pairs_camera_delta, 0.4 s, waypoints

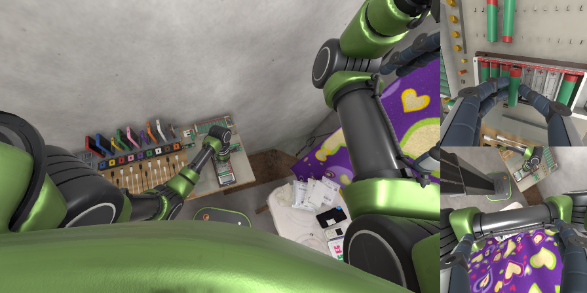R 244 -49 232, 0 41 91, 17 -90 40, 126, tips 0 -75 146, 12 74 147, -12 74 147. L 2 56 971, -7 17 98, 26 95 -14, 13, tips 0 16 145, 12 -15 146, -12 -14 146. Base. Head 10 66. Camera 1814, 0 -41 -91

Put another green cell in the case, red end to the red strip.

R: position x=+0 y=+0 z=+0 rotation rx=-0.1 ry=+0.0 rz=+0.0 | L: position x=-1 y=+8 z=+14 rotation rx=-0.1 ry=-0.5 rz=+0.2 grip=-13 thumb thumb_x=+0 thumb_y=-8 thumb_z=-3 index index_x=+0 index_y=+5 index_z=-2 middle middle_x=+0 middle_y=+6 middle_z=-2 | base forward=+0 left=+0 turn_left=+0.0 | head pan=-0.1 tilt=-0.1
